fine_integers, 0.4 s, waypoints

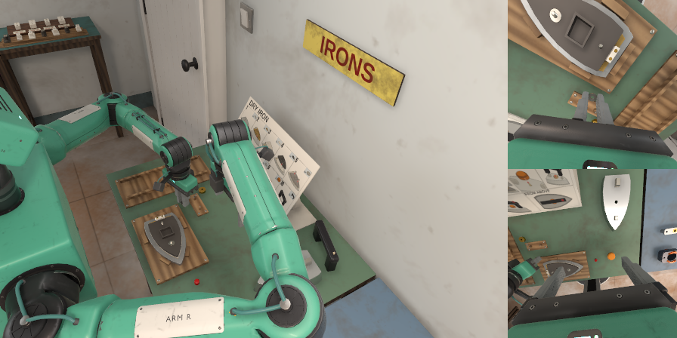R 490 -105 264, 0 0 -100, 0 -100 0, 110. L 455 152 60, 1 1 -100, -32 95 1, 16. Base. Camera 201 -642 936, 41 62 -67, 85 -52 4
49007,-10501,26431,31403,-6,-31,11000,45521,15175,6015,-5085,30902,203,1607,0,0,0

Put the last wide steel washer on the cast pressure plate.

48989,-10538,26446,31406,-6,-13,11000,41136,13753,6515,7729,30405,224,1316,-1,-9,-1
